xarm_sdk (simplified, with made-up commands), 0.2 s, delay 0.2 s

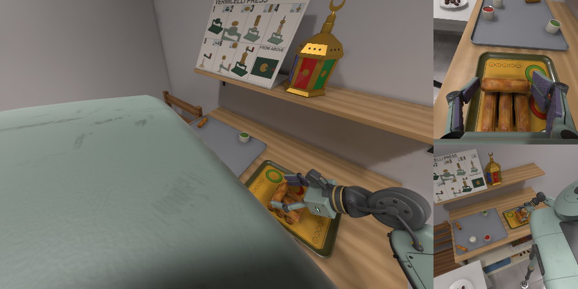R 517 168 77, -15 71 -69, 96 28 8, 97. Base. Head 58 42. Camera 200 71 516, 39 63 -67, 85 -53 0
arm.set_servo_cartesian([517.0, 167.7, 76.7, 173.0, -45.8, 111.5])
arm.set_gripper_position(687)
base.move(0.0, 0.0, 0.0)
head.move(58.1, 42.4)

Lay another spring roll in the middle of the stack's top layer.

arm.set_servo_cartesian([517.5, 167.3, 81.3, 173.0, -45.7, 111.5])
arm.set_gripper_position(744)
base.move(-0.2, 0.1, 0.0)
